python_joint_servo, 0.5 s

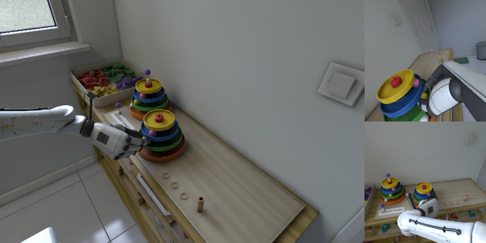R joints -45 2 121 -94 84 161, 588 173 91, 83 5 -56, 6 -100 0, 9, tips 21 44 177, 22 86 178, 9 62 97, -14 57 86, -30 57 77. Torso joints 288. Base. Camera 315 -412 663, 50 62 -61, 79 -61 2
arm.servo_j([-0.779, 0.030, 2.111, -1.647, 1.472, 2.815])
arm.gripper.move(0.009)
arm.move_thumb(0.021, 0.044, 0.177)
arm.move_index(0.022, 0.086, 0.178)
arm.move_middle(0.009, 0.062, 0.097)
arm.move_ring(-0.014, 0.057, 0.086)
arm.move_little(-0.030, 0.057, 0.077)
torso.move(0.288)
base.move(0.000, 0.000, 0.000)

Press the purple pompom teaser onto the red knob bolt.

arm.servo_j([-0.784, 0.033, 2.106, -1.646, 1.477, 2.814])
arm.gripper.move(0.000)
arm.move_thumb(0.021, 0.048, 0.175)
arm.move_index(0.023, 0.081, 0.177)
arm.move_middle(0.009, 0.064, 0.090)
arm.move_ring(-0.014, 0.060, 0.081)
arm.move_little(-0.030, 0.059, 0.073)
